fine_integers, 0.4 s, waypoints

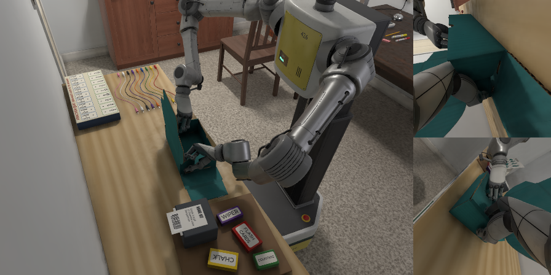R 525 -138 37, 34 4 -94, 5 100 6, 4, tips 18 44 132, 25 64 133, 6 65 135, -11 46 60. L 568 80 26, 84 10 -53, -11 99 2, 0, tips 17 -42 133, 26 -57 134, 6 -55 133, -11 -46 60. Base. Camera 779 806 911, -27 -67 -69, -94 35 3
52454,-13760,3734,781,27889,692,423,1764,4407,13227,2457,6410,13277,638,6489,13462,-1097,4640,5998,56795,8034,2596,-1059,21284,812,0,1731,-4241,13296,2591,-5716,13439,597,-5457,13350,-1066,-4642,5989,0,0,0

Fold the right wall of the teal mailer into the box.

52572,-14017,3734,518,27716,2602,0,1423,6605,12270,2365,5593,12959,647,5586,13043,-1096,4643,5990,56983,7965,2596,-959,21706,801,0,2024,-6707,12109,2210,-4482,12938,601,-4448,12757,-1060,-4482,6152,2,-19,-8
